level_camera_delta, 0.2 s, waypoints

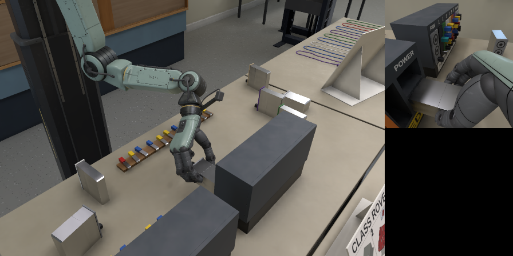R 32 648 651, 45 81 -38, -67 2 -74, 47, tips 19 22 149, 30 88 150, 8 88 149, -14 51 67. Base. Camera 754, 0 60 80, 100 0 0

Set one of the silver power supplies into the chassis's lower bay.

R502498498500500500485t505541488i498479495m500481494r500500500 B500500500
